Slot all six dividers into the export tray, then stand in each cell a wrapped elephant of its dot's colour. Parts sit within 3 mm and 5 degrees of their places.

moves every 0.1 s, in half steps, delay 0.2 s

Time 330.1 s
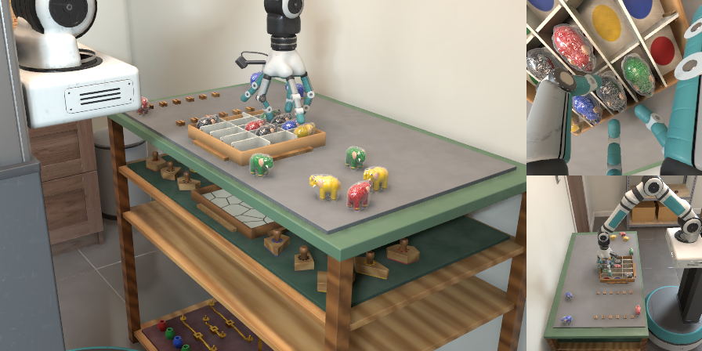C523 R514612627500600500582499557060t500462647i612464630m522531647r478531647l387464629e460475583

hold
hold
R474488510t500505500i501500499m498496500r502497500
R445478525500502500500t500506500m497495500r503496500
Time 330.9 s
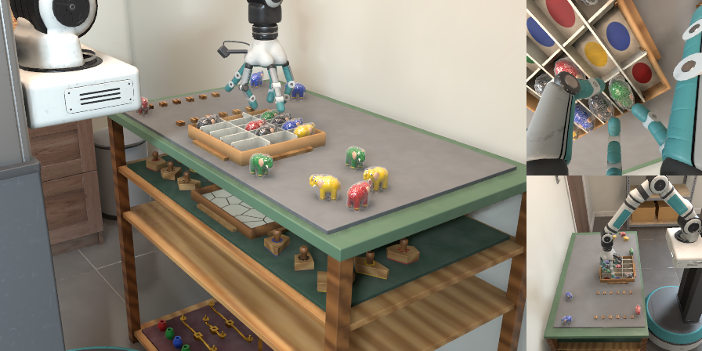C523 R501607634501600500583499556049t500468647i611464631m519526647r480527647l387464629e453471584

R396498549501504502500t500501500i502499498m499499500r501499500l500499500
R396498549501504502500t500501500m499499500r500499500
R395498550501504502500t500505498i499500501m497496498r503496498l502501502
R395498550t500499500i501500499m500500501r501499500l500501500
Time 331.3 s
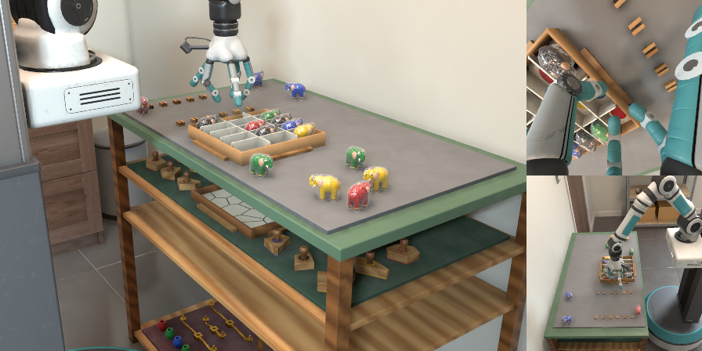C523 R478607645501600500584499554042t500472646i612463630m517523646r482525646l387463629e442468588

R396498549501504502500t500498501m501501501
R396498549i501500499
R395498550501504502500i502499498l499499499
R395498550
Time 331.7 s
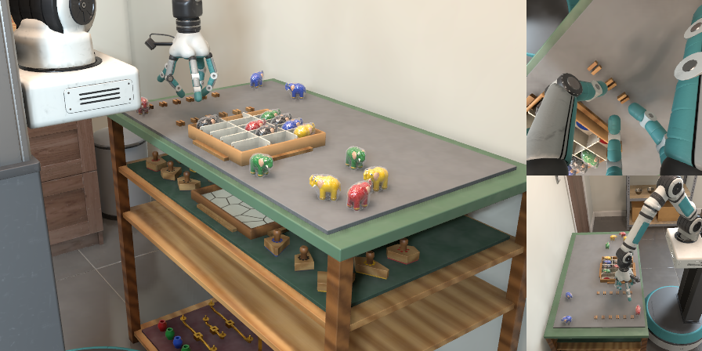C523 R455607657501600500586499551041t500471646i612464630m517523647r483523646l388464629e432467593

R396498549498504501500
R401500545i500500499
R423512536501502502500
R449524524
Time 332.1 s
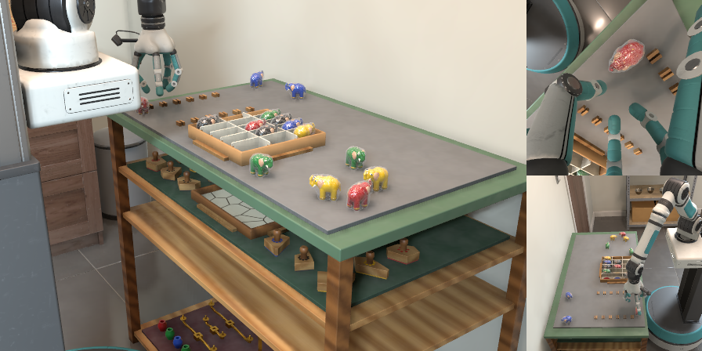C523 R434607667501600499587500549042t500471647i613463629m517523647r483524646l387463629e421469599

R475516511
R493504501i500500501
hold
Ri500500501
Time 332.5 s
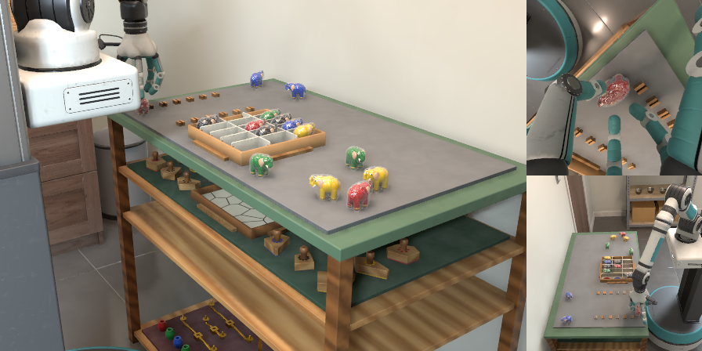C523 R422611673500600500588500548042t500471647i612463629m517523647r483524646l387463629e416473604

R499500498
R500516500500502500500
R500530503i501500499
R501530502
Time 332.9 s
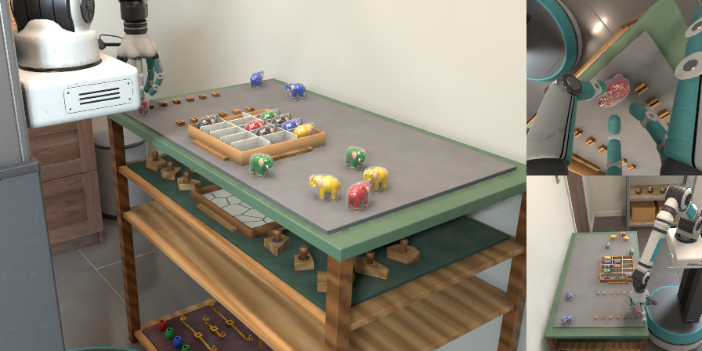C523 R422611673500600500588500548042t500471647i612463630m517523647r483524646l387463629e416473604

R500520500
R500510497
hold
hold
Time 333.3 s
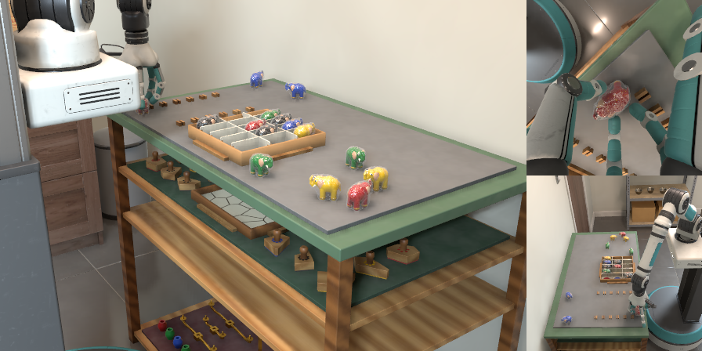C523 R422618674500600499588500547042t500471647i611464631m517523647r483524646l387463629e417477608

hold
Rt500504500m498497500r501498501
Rt500507500m495494500r503495501
Rt500510500m494492500r505492500
Rt500505500m496495500r503495500
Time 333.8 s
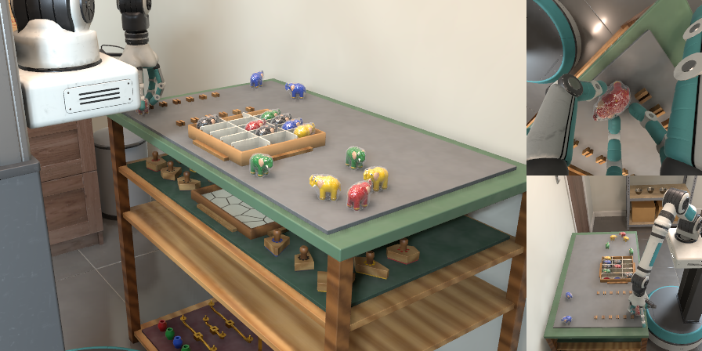C523 R422618674500600500588500547039t500473647i611464631m516522647r484523647l387463629e417477608

Rt500501499m499498499r501498499
R497498497500502500500t500503498i500500499m498497498r502497498l503501503
Ri499500501l505502505
R500498497t500505498i498501502l506502505
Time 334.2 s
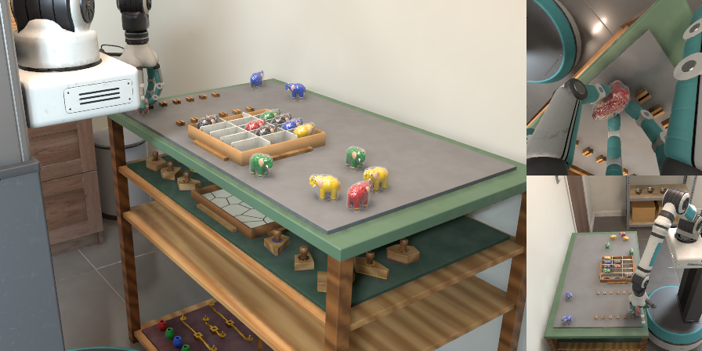C523 R422618674500600500588500547031t500477648i611464631m514519648r486520648l387463629e417477608

Rt500504498r501498499
hold
R499496498i499500501l503501502
R499492498
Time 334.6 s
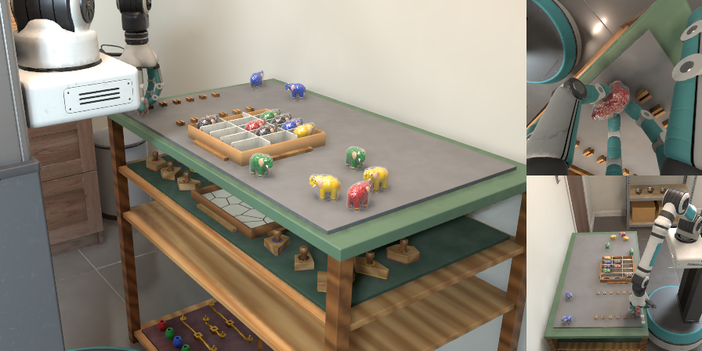C523 R422618674500600500589500546030t500477647i609465633m513519647r486519647l393465634e417477608

R500480497
R500464497
R500454497
R499450496
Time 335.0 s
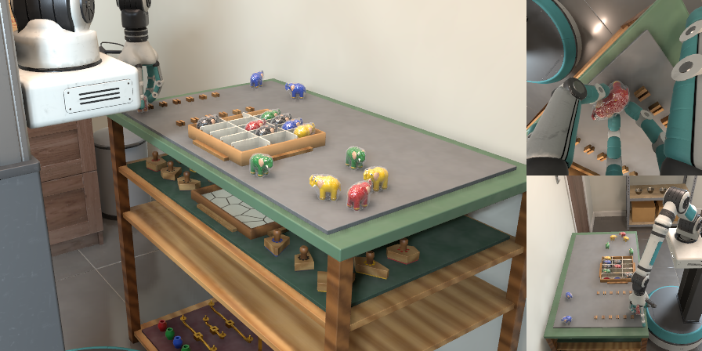C523 R422615674500600500589500546030t500477647i608465634m513519647r486519647l396466636e416476607

R499454498m500497499l501500501
R499462498
R500476497
hold
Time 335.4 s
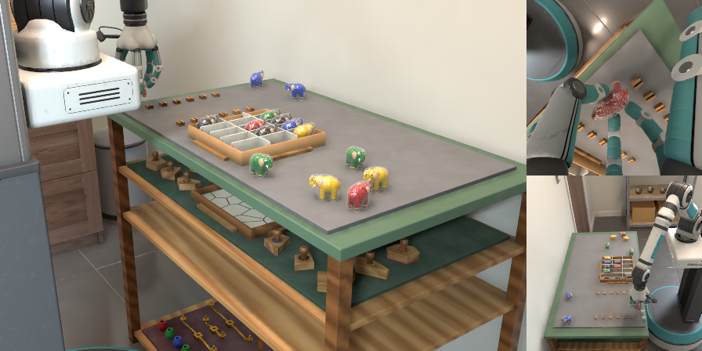C523 R422605674500600500589500546031t500477647i608465634m513518647r486519647l396466636e416471602

hold
hold
R522498473500478500500
R546496446500454500500
R564494425503438500500
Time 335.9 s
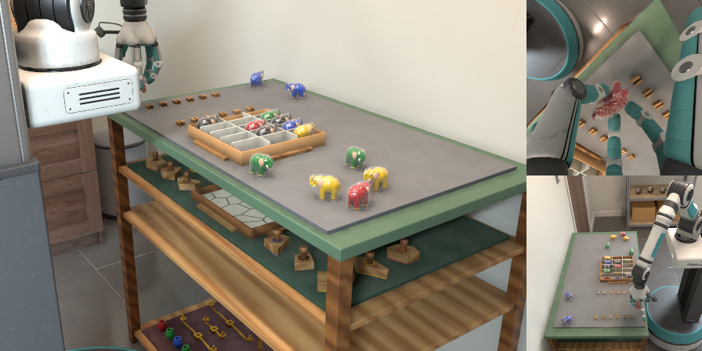C523 R422604674500600500589500546031t500477647i608465634m514518647r486519647l396466637e416470600

R574496414502430499500
R577498411499426498500
R577498411499424498500
R577496411500424500500
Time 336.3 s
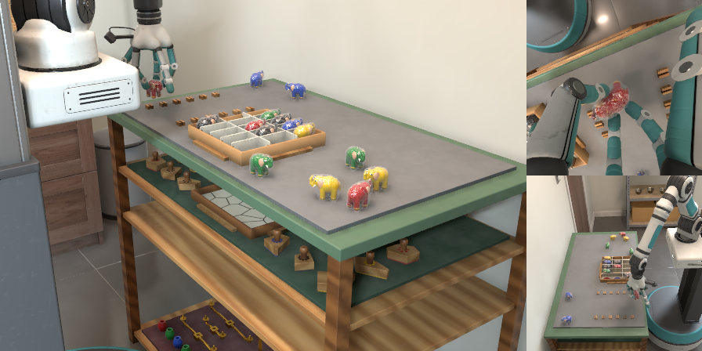C523 R433603661500600501566500575031t500477647i608465634m514518647r486519647l397466637e421464592

R575496410499424498500
R575498413499426498500
R574498414499428498500
R574496414499428498500
